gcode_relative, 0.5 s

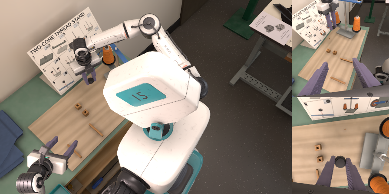R 540 -147 185, 1 0 -100, -40 -92 -1, 30. L 376 183 305, 28 -70 -65, -93 -36 0, 70. Base. Camera -78 318 1334, 25 -41 -88, -84 -54 1

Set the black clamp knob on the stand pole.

T1 G91 G1 X-24.4 Y-52.1 Z92.6 A0.0 B0.3 C0.8 S17.5
